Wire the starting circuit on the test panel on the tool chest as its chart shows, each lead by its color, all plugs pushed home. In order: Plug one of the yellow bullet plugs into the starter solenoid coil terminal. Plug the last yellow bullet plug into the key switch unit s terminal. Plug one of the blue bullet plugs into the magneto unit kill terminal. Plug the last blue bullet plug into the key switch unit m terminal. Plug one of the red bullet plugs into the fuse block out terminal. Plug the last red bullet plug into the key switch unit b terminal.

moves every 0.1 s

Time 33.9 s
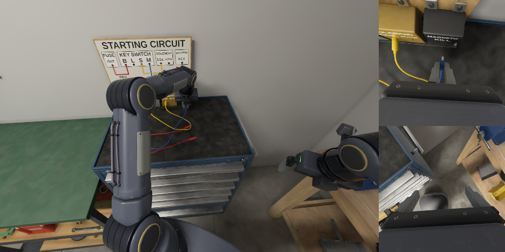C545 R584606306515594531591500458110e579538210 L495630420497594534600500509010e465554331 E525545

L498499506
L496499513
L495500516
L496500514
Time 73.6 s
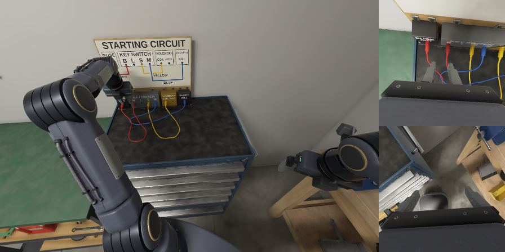C545 R584606306515594531591500458110e579538210 L419615408497594535600500509028e437548314 E525545

L480480453
L480482453
L481485456
L483486460
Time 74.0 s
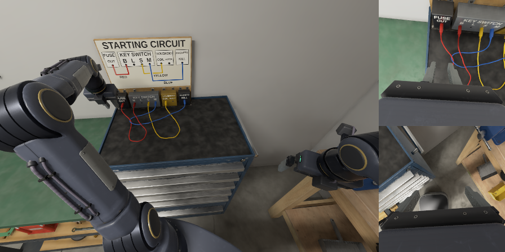C545 R584606306515594531591500458110e580538211 L412608392497594535600500509028e437540298 E525545

L485488466
L489490474
L494495485
L498498494
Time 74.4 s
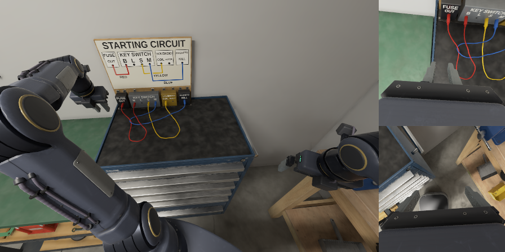C545 R584606306515594531591500458110e580538211 L407605381497594535600500509028e438538289 E525545

hold
hold
hold
hold
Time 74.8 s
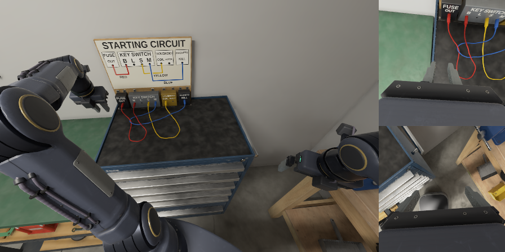C545 R584606306515594531591500458110e579538210 L407605381497594534600500509028e438538289 E525545

hold
hold
hold
hold
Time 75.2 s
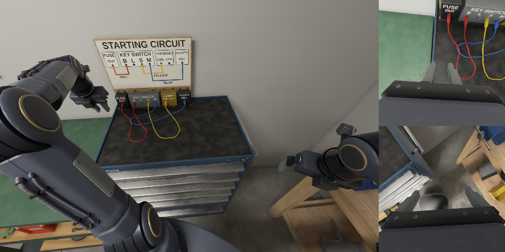C545 R584606306515594531591500458110e579538210 L407605381497594534600500509028e438538289 E525545

done
